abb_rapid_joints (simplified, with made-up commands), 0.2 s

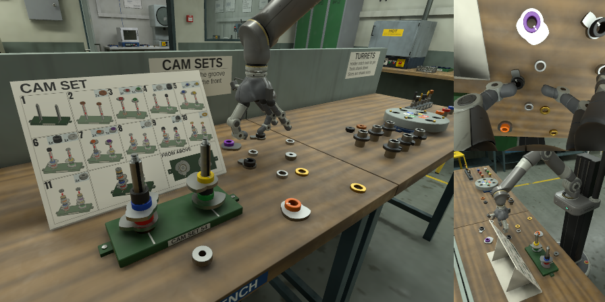R joints 10 40 11 89 -26 62 84, 667 -30 82, -1 -1 -100, -13 -99 1, 44, tips 0 -35 158, 30 124 157, 0 32 160, -30 124 157. Torso joints 768. Camera 206 516 362, 65 -63 -43, -68 -73 3
MoveAbsJ [10.3,39.6,10.8,88.6,-25.9,62.3,84.1], v10, fine, tool0;
g_MoveTo 44.0;
Set_thumb [0.0,-35.0,157.9];
Set_index [30.3,124.5,156.8];
Set_middle [0.0,32.3,160.2];
Set_ring [-30.3,124.2,157.2];
Set_torso [767.8];

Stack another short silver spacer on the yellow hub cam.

MoveAbsJ [10.8,43.5,8.5,85.6,-24.8,60.7,87.8], v300, fine, tool0;
g_MoveTo 44.1;
Set_thumb [0.0,-35.5,157.6];
Set_index [30.3,124.8,156.6];
Set_middle [0.0,33.2,160.1];
Set_ring [-30.3,124.4,157.8];
